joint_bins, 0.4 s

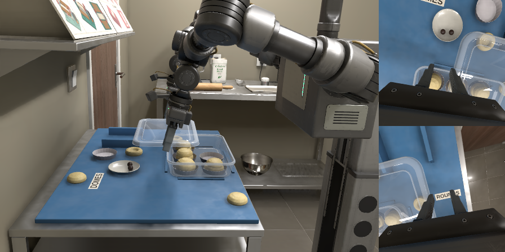R joints 112 31 -115 112 -69 1 -11, 535 -232 91, 21 -1 -98, 0 -100 2, 39. L joints 112 12 -114 108 -68 0 4, 534 105 91, 25 2 -97, 1 -100 -2, 39. Torso joints 739. Base. Camera 531 1061 430, -6 -96 -28, -100 5 4

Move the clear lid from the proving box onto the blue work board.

124 137 119 71 134 144 66 94 119 91 124 49 131 150 93 94 129 128 128 128
